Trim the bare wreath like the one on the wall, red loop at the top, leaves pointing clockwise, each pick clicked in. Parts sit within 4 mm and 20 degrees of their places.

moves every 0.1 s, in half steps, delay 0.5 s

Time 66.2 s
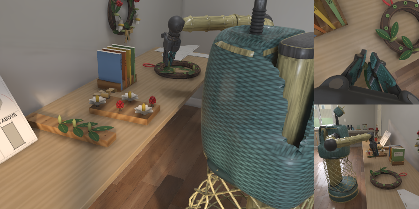C526 R519635680486594532592501538014e648585680

R564500601500516500500
R559498603500516500500e527514491
R556498603501514498500
R558500604501514498500
R556498606503516499500
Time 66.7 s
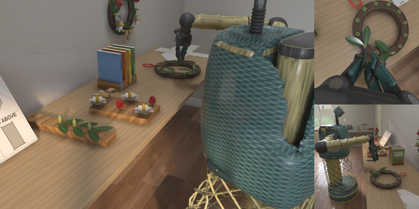C526 R536635705491594533596500526014e662587676

R554498607502516501500
R548498605502514501500
R536498586503510499500
R524500560503508499500
R510500530
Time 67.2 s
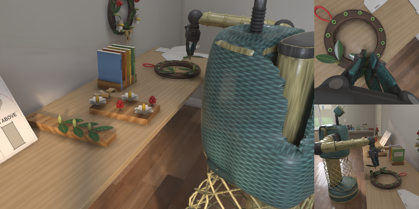C526 R555635736496594533599500511014e669589673

hold
R497496498501500498500
hold
hold
hold
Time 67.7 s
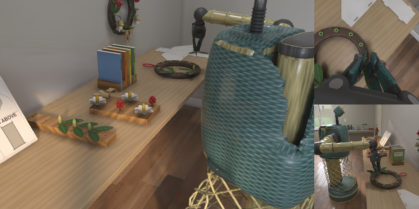C526 R566636759499594533600501500014e667589674

hold
R498496496
R499496494
hold
hold
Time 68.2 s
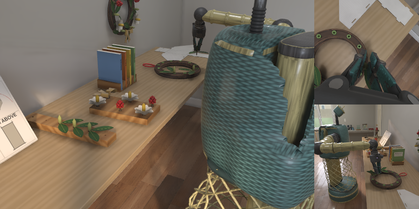C526 R566636760500594534600500500014e667588674

hold
R498524499e499516502
R497550501
R499560502499500502500
R499552502
R501544498
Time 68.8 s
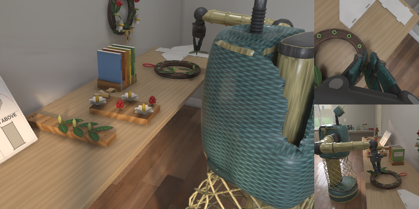C526 R566635759500594534600500500014e667588674

R499534497
R497530498
R499530497
R501530498
R498526499
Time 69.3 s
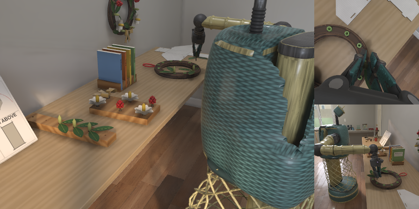C526 R566648760499594533600501500014e667593675

R498522499
R499516497
R499514497
R498512499
R498502499
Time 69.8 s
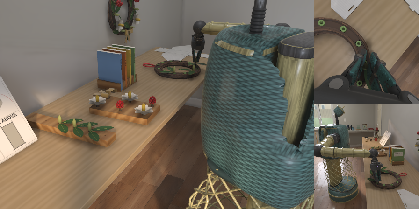C526 R566656760499594533600501500014e667594675

R498494499
R498492499
hold
hold
R498494496500502500524
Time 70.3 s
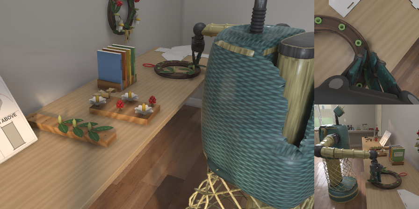C526 R566659760499594533600501500014e667595675

R499498497
R501498498
R501496498
R501478498
R497456493
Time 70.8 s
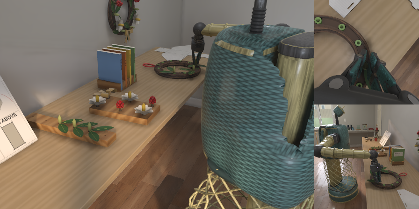C526 R566658760499594533600501500018e667594675

R482434472500496500500
R461428445501494498500
R444446420501492498500e494490501
R433474404501490498500e491498504
R429492399500488500500e484502507
